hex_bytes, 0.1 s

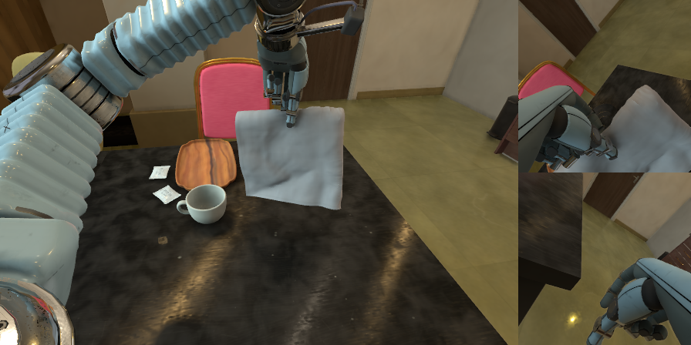R 458 489 82, -4 100 -7, 27 8 96, 23, tips 17 56 128, 16 122 128, 6 69 81, -9 63 71, -21 61 62. L 59 210 464, -6 96 -26, -22 -26 -94, 0, tips 18 -80 126, 18 -95 126, 7 -69 80, -10 -65 57, -22 -62 51. Head 36 36. Camera 1231, 0 59 81, 100 0 0

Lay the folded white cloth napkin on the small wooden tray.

8007FF800800800800CAE8008008008008008008008008008008008008008008007047C57ED7FF82678DFF1800800800800800800800800800800800800800800800800800
